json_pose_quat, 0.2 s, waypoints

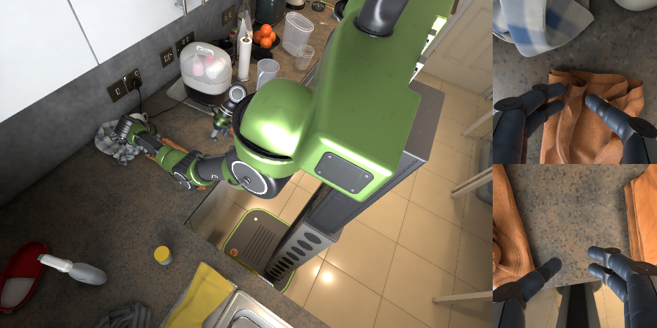R 424 -91 1022, 13 0 -99, -10 -99 -1, 30, tips 0 -24 146, 12 23 147, -12 23 147. L 660 104 940, 2 1 -100, 3 -100 0, 24, tips 0 21 145, 12 -20 146, -12 -20 146. Base. Camera 3 482 1903, 23 -49 -84, -84 -54 9
{"right": {"position": [0.424, -0.091, 1.022], "rotation": [0.004, -0.997, 0.051, -0.066], "gripper": 0.030, "thumb": [0.000, -0.024, 0.146], "index": [0.012, 0.023, 0.147], "middle": [-0.012, 0.023, 0.147]}, "left": {"position": [0.660, 0.104, 0.940], "rotation": [0.003, -1.000, -0.014, -0.012], "gripper": 0.024, "thumb": [0.000, 0.021, 0.145], "index": [0.012, -0.020, 0.146], "middle": [-0.012, -0.020, 0.146]}, "base": [0.000, 0.000, 0.000]}

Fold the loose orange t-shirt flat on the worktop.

{"right": {"index": [0.012, 0.024, 0.147]}, "left": {"position": [0.644, 0.106, 0.966], "thumb": [0.000, 0.022, 0.146], "index": [0.012, -0.020, 0.147], "middle": [-0.012, -0.020, 0.147]}}
